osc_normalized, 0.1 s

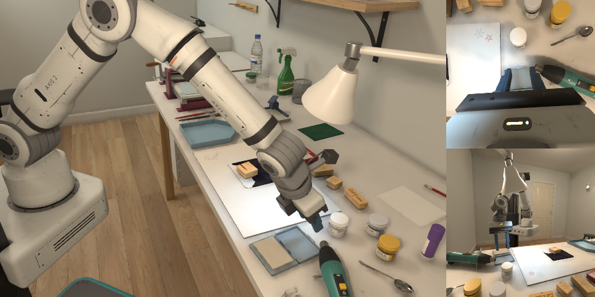R 220 -635 78, 37 -28 -89, -65 -76 -3, 38. Camera -380 -691 583, 79 36 -49, 41 -91 0

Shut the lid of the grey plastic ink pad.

[0.003, 0.003, -0.006, 0.000, 0.000, 0.000, 0.31]
